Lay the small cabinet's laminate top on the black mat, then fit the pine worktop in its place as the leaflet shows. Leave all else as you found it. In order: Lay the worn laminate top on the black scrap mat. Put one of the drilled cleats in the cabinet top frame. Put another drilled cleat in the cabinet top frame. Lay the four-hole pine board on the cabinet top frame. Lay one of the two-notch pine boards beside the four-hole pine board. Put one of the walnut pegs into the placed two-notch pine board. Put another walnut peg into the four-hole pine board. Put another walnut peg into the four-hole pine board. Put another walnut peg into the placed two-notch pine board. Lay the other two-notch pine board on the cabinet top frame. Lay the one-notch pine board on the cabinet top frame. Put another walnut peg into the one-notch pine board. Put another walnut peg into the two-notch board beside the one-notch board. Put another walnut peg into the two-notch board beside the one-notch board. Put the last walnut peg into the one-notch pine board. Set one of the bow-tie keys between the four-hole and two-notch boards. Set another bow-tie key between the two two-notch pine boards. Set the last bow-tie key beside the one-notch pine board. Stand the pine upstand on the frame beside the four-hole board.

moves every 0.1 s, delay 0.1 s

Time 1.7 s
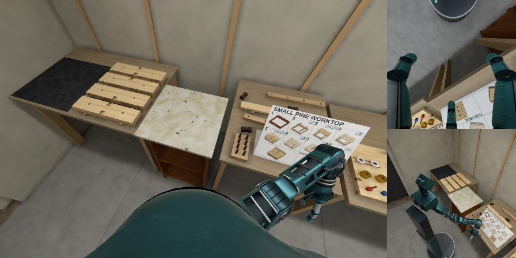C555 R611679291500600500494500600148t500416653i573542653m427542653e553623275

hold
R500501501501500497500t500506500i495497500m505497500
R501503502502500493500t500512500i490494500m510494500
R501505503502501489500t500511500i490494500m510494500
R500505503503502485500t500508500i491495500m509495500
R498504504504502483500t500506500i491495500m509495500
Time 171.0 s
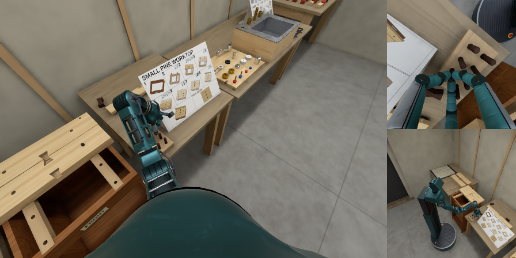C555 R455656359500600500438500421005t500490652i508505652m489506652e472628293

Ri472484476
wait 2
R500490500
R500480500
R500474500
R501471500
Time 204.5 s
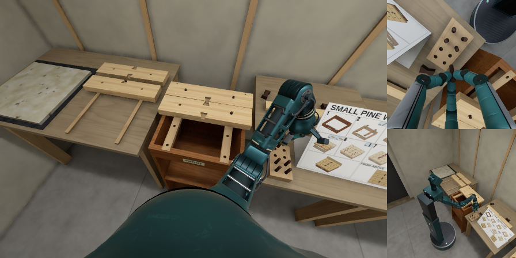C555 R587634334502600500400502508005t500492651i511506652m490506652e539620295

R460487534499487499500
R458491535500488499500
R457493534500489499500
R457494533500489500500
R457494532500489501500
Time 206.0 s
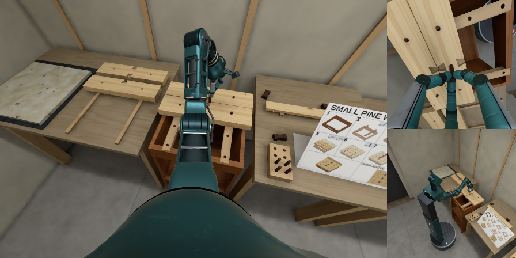C555 R517621385501600499413501450005t500492651i511506652m490506652e501600321

R482497511501496501500i470484475m529485477
R491498506i470484476m529485477
R495499503500499501500i470484476m529485477
Ri470484476m529485477
Ri470484476m530486477
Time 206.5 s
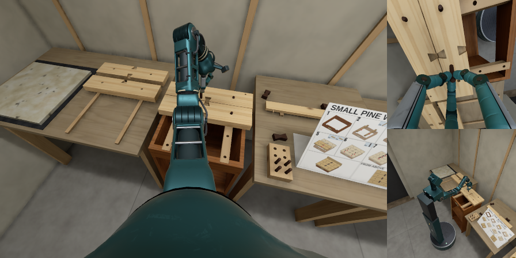C555 R509620390500600499417500445005t500492651i511506652m490506652e496595323

R500500500501500500500i470484476m530486477
Ri470484475m530486476
Ri470484475m530486476
R498501500i470484476m530486477
R489503502500498500500i470484476m530486477
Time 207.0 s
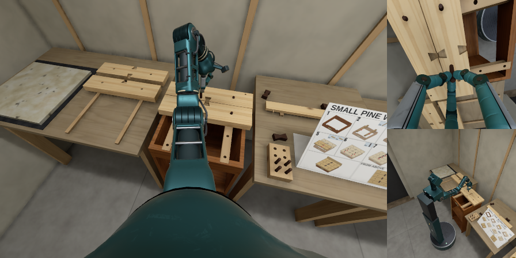C555 R509620390500600500417500445005t500492651i511506652m490506652e496595323

R478506504500495500500i470484476m530486477
R465509506500493500500i470484476m530486477
R457513507500492500500i470484476m530486477
R458513506500492500500i470484476m530486477
R464513505500493500500i470484476m530486477
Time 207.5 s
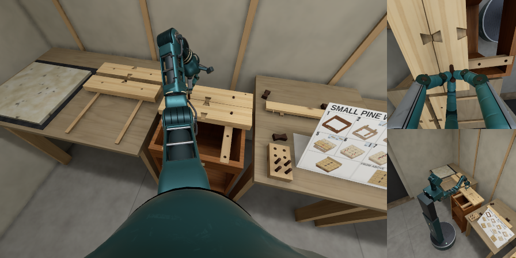C555 R492625393500600500423500436005t500492651i511506652m490506652e489595322

R476511504500494500500i470484476m530486477
R487509502500496500500i470484475m530486476
R495507501i470484475m530486476
R498505500501499501500i470484476m530486477
Ri470484476m530486477
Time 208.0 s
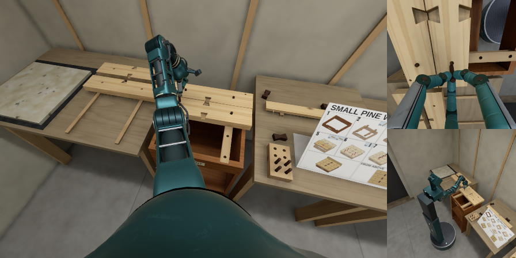C555 R483630394500600500428500430005t500492651i511506652m490506651e483595321

R500500500500500500500i470484475m530486476
Ri470484475m530486477
R500500500i470484475m530487477
R500501500t501520488i470484475m530487477
R501508500498500501500i470484475m530487477
R502515501496500501500i469484475m530487477
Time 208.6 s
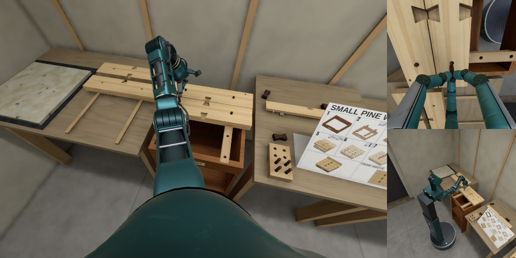C555 R483631394500600500428500430005t500492651i511506652m490506652e483596321

R502516501i469484475m530487477
R501513501i469484475m530487477
R500509500i469484475m530487477
R500505500i469484475m530487477
Ri469484475m530487477
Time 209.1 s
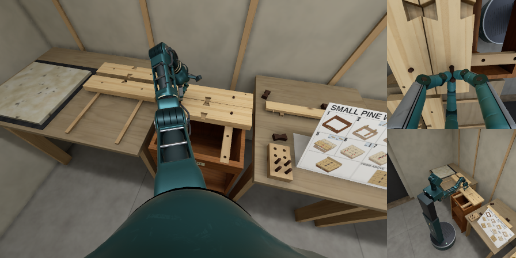C555 R483638394499600496429497430005t500492651i511506652m490506652e484596321

Ri469484475m530487477
Ri469484475m530487477
Ri469484475m530487477
R500501500i469484475m530487477
R501509500t501520488i469484475m530487477
R501518500t501520488i469484475m530487477
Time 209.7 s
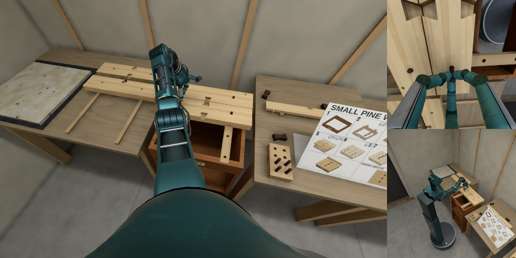C555 R483639395499600497429497430005t500492651i511506652m490506652e484596321

R501519500t501520488i469484475m530487477
R500515500t501520488i469484475m530487477
R500509500t501520488i469484475m530487477
R500505500t501519488i469484475m530487477
R501503500t501519488i469484475m530487477
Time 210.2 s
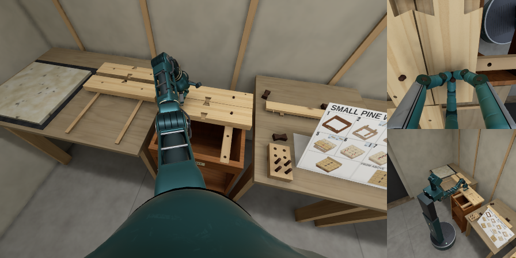C555 R483647395499600497429497430005t500492651i511506652m490506652e484598320

Rt501520488i469484475m530487477
Rt501519488i469484475m530487477
Rt501519488i469484475m530487477
Rt501515491i475488482m524490484
Rt500505497i491495495m509496495
Rt500499500i501500500m499500500
Rt500499500
Rt500498500i501501500m499501500
R500500500t500498500i501501500
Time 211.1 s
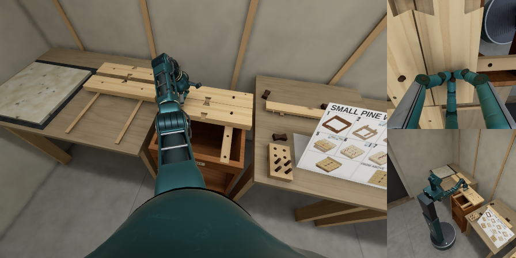C555 R483647395499600497428497430009t500490652i512507652m488507652e484599320

Rt500493500i505503500m496502500
Rt500492501i505503500m494503500
Rm494503500
Ri501501500m498501500
Rt500498500
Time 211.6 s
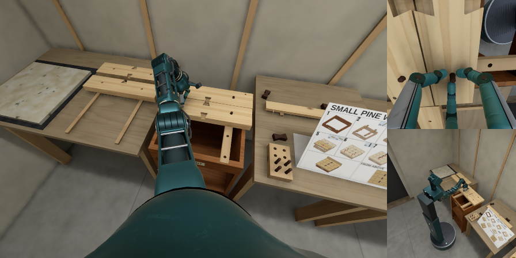C555 R483647394499600497428497430023t500481653i518510652m482510652e484599320

Rt500499500
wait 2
R500488500
R500477500500501501500t500497500i502501500m497502500
R501477500502505504500t500491500i507504500m493504500
R504483499504510507500t500486500i512507500m488507500
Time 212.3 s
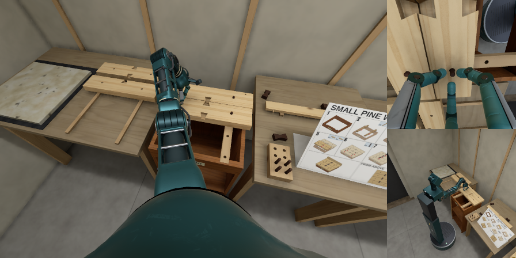C555 R483641395498600497427496431027t500478653i518511652m481511652e484597321

R508486498507518512500t500484500i515509500m486508500
R511487498510525516500t500483500i516509500m484509500
R515489497511528519500t500483500i516509500m484509500
R517491496511528519500t500483500i516509500m484509500
R520493495511528519500t500483500i516509500m484509500
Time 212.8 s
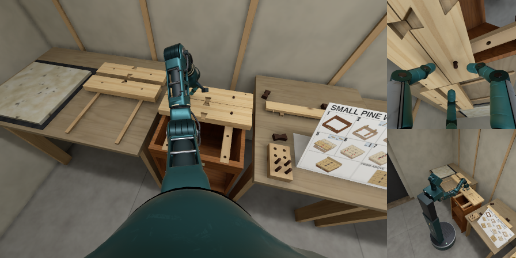C555 R488634394474594520408482464078t500452653i540523653m460523652e491605318

R521495494511528520500t500483500i516509500m484509500
R522497493511528520500t500486500i513508500m487508500
R523497493511529519500
R524498493511529519500
R525499493511528519500
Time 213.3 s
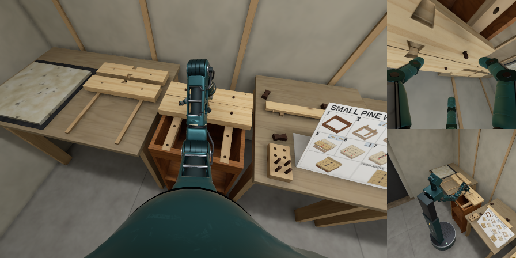C555 R500630392464573557413451507123t500430653i560535653m440535653e502619309

R525499492511528519500
R525499491511529519500
R524499490511529520500
R524498490510529520500
R525498489509529520500
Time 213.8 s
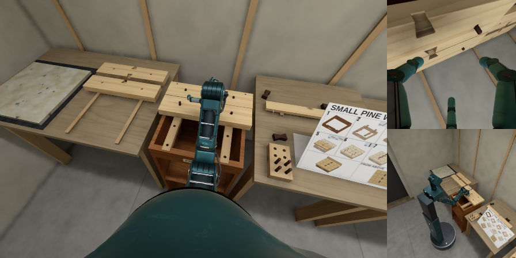C555 R514629388481547586449420533124t500430653i561535653m439535653e507630296

R524498488508529520500
R524498487507529520500
R524498487507529521500
R524499487507529521500
R524499486507529521500
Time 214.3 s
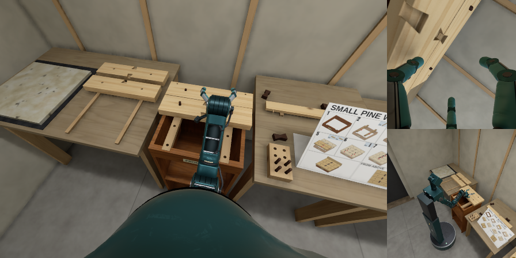C555 R528628381517534593503406534124t500430653i561535653m439535653e509636287

R524500486507529521500
R524500486507529521500
R525501486507529521500
R525501485507529521500
R524501485508529521500
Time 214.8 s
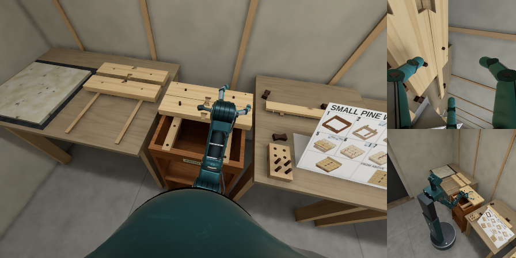C555 R543628373551536578552415506124t500430653i561535653m439535653e510638284

R524501485508529522500
R525502485507528522500
R525502485507528521500
R525502485508529521500
R525501485508529521500
